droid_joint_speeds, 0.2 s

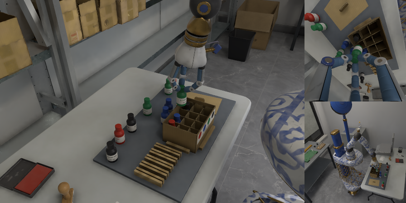R joints 11 31 18 124 -27 17 -104, 480 41 724, 19 4 -98, -66 74 -10, 15, tips 0 -17 145, 13 7 144, -13 7 145. Torso joints 412. Base. Camera 90 579 1147, 56 -59 -59, -73 -68 -3

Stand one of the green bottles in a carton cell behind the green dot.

[-0.03, -0.02, -0.01, 0.05, -0.01, 0.00, 0.03, 1.00, 0.000, 0.000, 0.000, 0.000, 0.000, 0.000, 0.000, 0.000, 0.000, 0.000, 0.000, 0.000, 0.00]
